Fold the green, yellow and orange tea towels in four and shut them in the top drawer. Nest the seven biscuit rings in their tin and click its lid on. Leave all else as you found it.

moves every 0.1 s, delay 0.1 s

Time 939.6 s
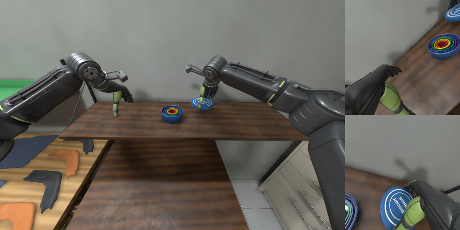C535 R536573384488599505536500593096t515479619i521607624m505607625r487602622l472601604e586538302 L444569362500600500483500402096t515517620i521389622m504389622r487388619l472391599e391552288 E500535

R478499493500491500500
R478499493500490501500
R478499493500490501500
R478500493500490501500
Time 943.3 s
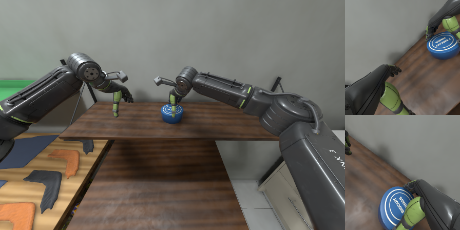C535 R498580377485599500488498599096t515479619i521607624m505607625r487602622l472601604e572543307 L444569362500600500483500402096t515517620i521389622m504389622r487388619l472391599e391552288 E500535

R502501499
R501501499
R501501498
R501501498
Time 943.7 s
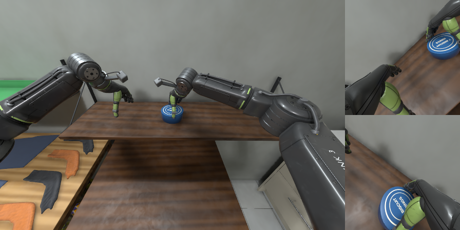C535 R498581377485599500488498599096t515479619i521607624m505607625r487602622l472601604e572543307 L444569362500600500483500402096t515517620i521389622m504389622r487388619l472391599e391552288 E500535

R502501499
R501502499
R501503499t500506502m499497500r500496501
R501499499
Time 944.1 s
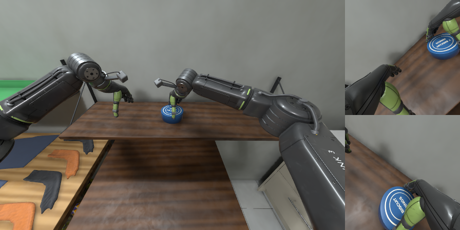C535 R498581377484599501488497599096t515479619i521607624m505607625r488602622l472601604e572544307 L444569362500600500483500402096t515517620i521389622m504389622r487388619l472391599e391552288 E500535

hold
hold
hold
hold
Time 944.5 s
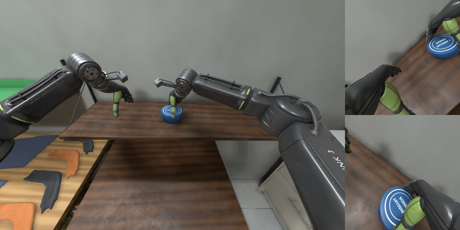C535 R498581377485599501488497599096t516479619i521607624m504606625r487601622l472601604e572544307 L445569362500600500483500402096t515517620i521389622m504389622r487388619l472391599e391552288 E500535

Rt498507502m501497501r501498500
Rt497511503i499489503m501496501r501497501
Rt497512503
R501500499m501495500
R501501499i499488504
hold
R501502499
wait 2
R501503499
hold
R501504499
Rt497510502i499487504m500494501r501496501
R501505499
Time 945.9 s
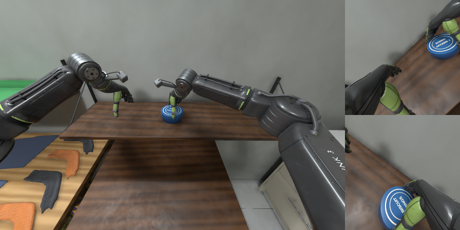C535 R498581377484599501488497599096t516480619i521608623m504607625r487602622l472601604e572544308 L444569363500600500483500402096t515517620i521389622m504389622r487388619l472391599e391552289 E500535

hold
hold
R502506499
hold
R501507499
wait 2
R501508499
hold
R502509498
hold
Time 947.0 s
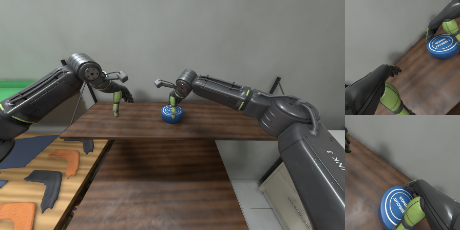C535 R498582377484599501488497599096t516480619i521607624m504607625r487602622l472601604e572544308 L444569363500600500483500402096t515517620i521389622m504389622r487388619l472391599e391552289 E500535

hold
R501509499
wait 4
R502510498
R502511498
hold
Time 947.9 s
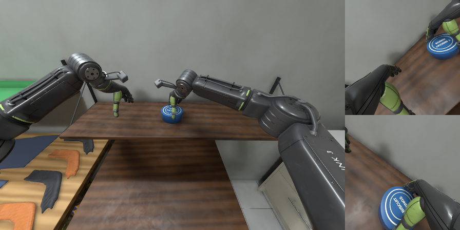C535 R498582377484599501488497599096t516480619i522608624m504607625r487602622l472601604e572544308 L444569363500600500483500402096t515517620i521389622m504389622r487388619l472391599e391552289 E500535

R501511499t500515505i499489504m500496501r500499500
R501512499
hold
R502512498
R501513499
R501514499
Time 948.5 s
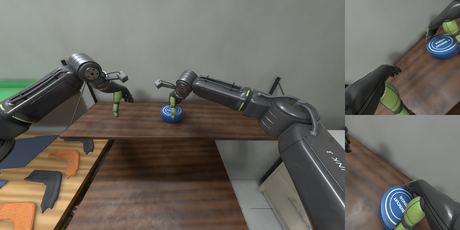C535 R498582378484599502488496599096t517480620i522609623m504607625r487603622l472601604e572545308 L444569363500600500483500402096t515517620i521389622m504389622r487388619l472391599e391552290 E500535

hold
R501514499
hold
R501515499
hold
R501516500
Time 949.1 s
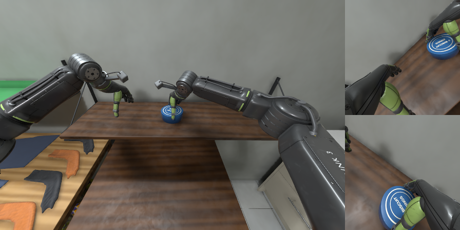C535 R498582378484599502488496599096t517480620i522609623m504608625r487603622l472601604e572545309 L444569363500600500483500402096t515517620i521389622m504389622r487388619l472391599e391552290 E500535

hold
R501516499
R501517500
R501517500
R501517500
R501518500
hold
R501519500
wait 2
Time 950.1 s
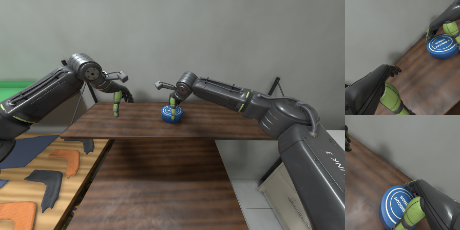C535 R498583378483599503487495599096t517480620i522610623m504608625r487603622l472601604e572546309 L444569363500600500483500402096t515517620i521389622m504389622r487388619l472391599e391552290 E500535

hold
R501515500
R501512500
R501510500
R501507500
R501504500
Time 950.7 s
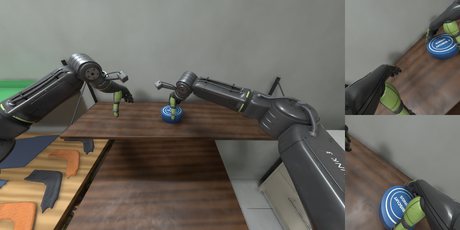C535 R498583378484599502488496599096t517480620i522610623m504608625r487603622l472601604e572545309 L444569363500600500483500402096t515517620i521389622m504389622r487388619l472391599e391552290 E500535

R501502500
R501500500
R501499499
R501497499
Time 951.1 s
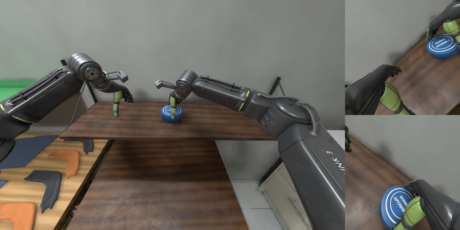C535 R498582377484599501488497599096t518481620i522610623m504608625r487604622l472601604e572545308 L444569363500600500483500402096t515517620i521389622m504389622r487388619l472391599e391552289 E500535

R501496498
R501496498
R502496498m500493501
hold
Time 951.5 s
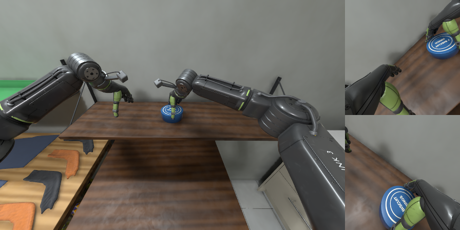C535 R498582377484599501488497599096t518482620i522610623m504609625r487604622l472601604e572544307 L444569362500600500483500402096t515517620i521389622m504389622r487388619l472391599e391552288 E500535

hold
R501497499
hold
Rt497513502
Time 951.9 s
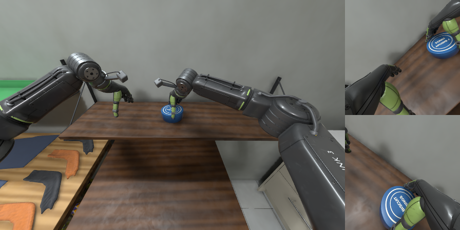C535 R498581377484599501488498599096t518482620i522609623m504609625r486604622l472601604e572544307 L445569362500600500483500402096t515517620i521389622m504389622r487388619l472391599e391552288 E500535

hold
R501499498
hold
R501500498
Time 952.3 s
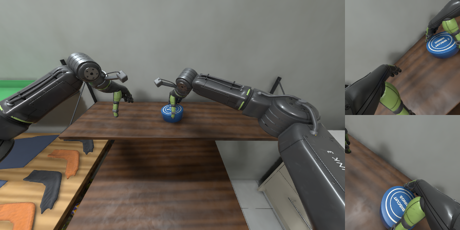C535 R498581377484599501488498599096t518483620i522610623m503609625r486605622l472601604e572544307 L444569362500600500483500402096t515517620i521389622m504389622r487388619l472391599e391552288 E500535

R501501498
R501501498
R501501498
R501502499t496511502m501492500r502496501
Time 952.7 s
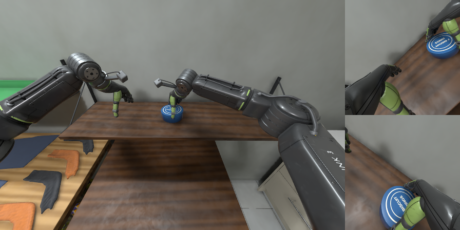C535 R498581377484599501488497599096t518483620i522610623m503609625r486605622l472601604e572544307 L444569362500600500483500402096t515517620i521389622m504389622r487388619l472391599e391552288 E500535

R501502499
R501502498
R501502498
R501503499
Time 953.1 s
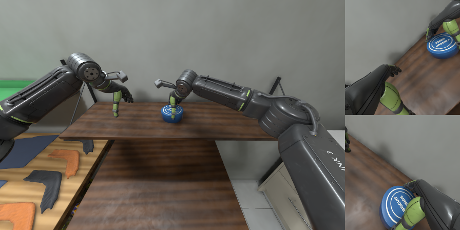C535 R498582377484599501488497599096t517483620i522610623m504609624r486605622l472601604e572545308 L444569362500600500483500402096t515517620i521389622m504389622r487388619l472391599e391552288 E500535

R500503499
R501499499
hold
R500499499
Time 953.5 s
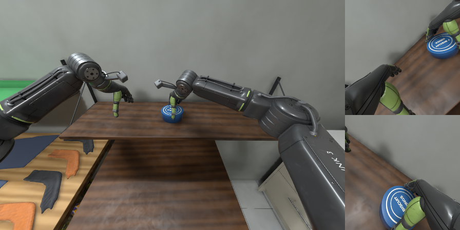C535 R498582377484599501488497599096t517483620i522610623m504609624r487605622l472601604e572545308 L444569363500600500483500402096t515517620i521389622m504389622r487388619l472391599e391552289 E500535

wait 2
Rt498511502m501492501
Rt498508502i499491503m501494501r501497501
Rt500502500i500498501m500498500r500499500
Rt500499499i500502499m500501499r500501500l500501499
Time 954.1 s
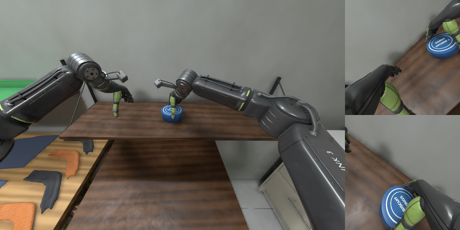C535 R498582377484599501488497599096t516482620i522610622m504609624r487605622l472601604e572545308 L444569362500600500483500402096t515517620i521389622m504389622r487388619l472391599e391552288 E500535

Rt500497498i500506497m500504498r500504499l500503498
Rt499496498i500506496m500507496r500507497l500505497
R501499498t500487491i500521483m500517487r501520487l498519485
Rt499485487i499520483r501522484l497521482
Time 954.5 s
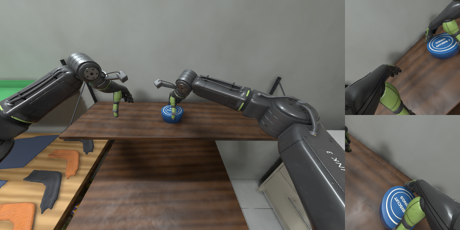C535 R498582377485599501488497599096t516477617i522614621m504615621r486611619l472605601e572545307 L444569362500600500483500402096t515517620i521389622m504389622r487388619l472391599e391552288 E500535

Rt498490491i499512488m500509492
Rt499496495m500506495l499507492
Ri500499500l500502497
Ri500499501
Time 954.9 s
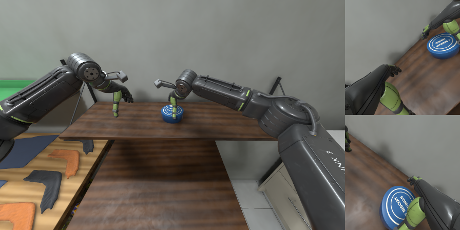C535 R498582377485599501488498599096t515464607i521631606m504629609r487630605l469625584e572545307 L444569362500600500483500402096t515517620i521389622m504389622r487388619l472391599e391552288 E500535

hold
hold
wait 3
R501493499 L501498498t500505497i500493495m500493495r500493495l500493495
R501486499 L501497497t500513493i500481486m500486489r500482487l498484484
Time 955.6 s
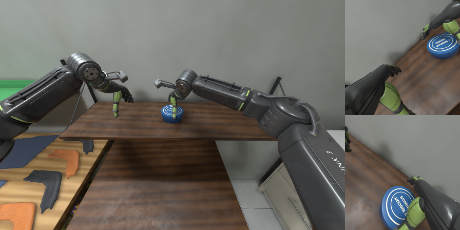C535 R498582377485599500488498599096t516463606i521630607m504631608r487631605l469625583e572545307 L444569362500600500483500402096t515517620i521389621m504388622r487388619l472391599e391552288 E500535

R502478498 L501496496t502518487i500482486r500484488
R504474496 L501495494t499513490i500489491m500490492
R512478489501500500500 L502495490501500500500t499506493m500493495r500496496l499498497
R520485482502500499500 L502496487t499502497l500499499
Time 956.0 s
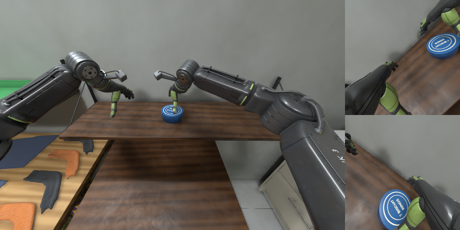C535 R499573376485599501488497599096t516463606i521630607m504631608r487631605l469625583e571541307 L445568361500600500483500402096t515535608i521370607m504373611r487371606l469376584e390552288 E500535

R524489478502500499500 L503497486502500500500
R525492478502500499500 L503497486
R524493478502500498500e525495489 L502497486502500500500
R524494478501500498500e524494488 L501497486
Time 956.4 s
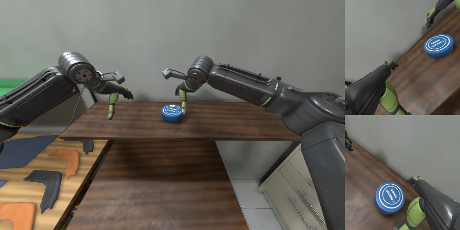C535 R508569367486599504488494599096t516463606i521630607m504631608r487631605l469625583e583539303 L445567356500600503483503402096t515536606i521370607m504370608r487369604l469375583e387552285 E500535

R523494477501500498500 L501497486502500499500
R524493477501500498500 L502497487502500499500
R524493477501500498500 L502497486502500500500
R524493477501500499500 L502497486
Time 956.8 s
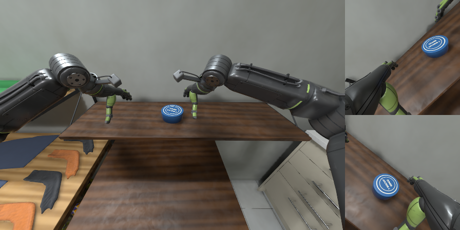C535 R519567358489599507488492599096t516463606i521630607m504631608r487631605l469625583e594538297 L445566350501600506483506402096t515536606i521370607m504370608r487369604l469375583e385553282 E500535

R524494477502500499500 L501497485502500500500
R524495477502500498500 L502497485
R523496477501500498500 L502497484502500499500
R523496477501500498500 L501497483502500499500
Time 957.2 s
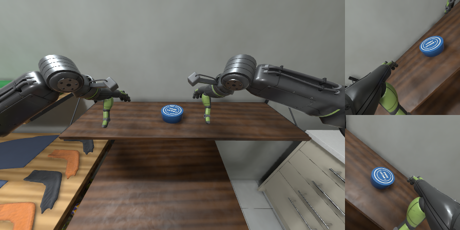C535 R529565349492599510488489599096t516463606i521630607m504631608r487631605l469625583e604538290 L446566345501600509483509402096t515536606i521370607m504370608r487369604l469375583e382553279 E500535

R523497476502500498500e521500479 L501498482502500500500
R523498475 L501498481502500500500
R522499475501500499500 L501497480502500500500
R522498476502500498500 L501497480502500500500
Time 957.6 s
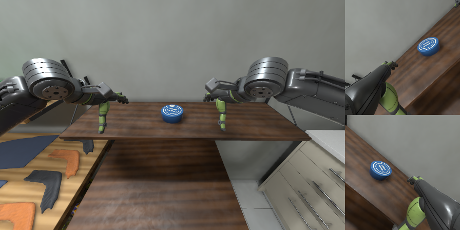C535 R539564339494599512488487598096t516463606i521630607m504631608r487631605l469625583e613538281 L446565337502599512483512402096t515536606i521370607m504370608r487369604l469375583e379553275 E500535

R522499476502500498500 L502498481
R522499476501500498500 L501498481502500499500
R520499478501500498500 L501498482
R518499480501500499500 L501498484502500500500
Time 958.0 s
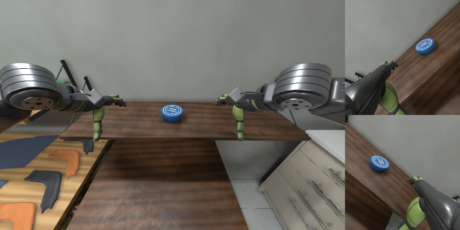C535 R548564330496599515488484598096t516463606i521630607m504631608r487631605l469625583e621541271 L446564330503599515483516403096t515536606i521370607m504370608r487369604l469375583e376553271 E500535

R514499484501500499500 L501498487
R511499488 L500499490
R506499493
L500499498
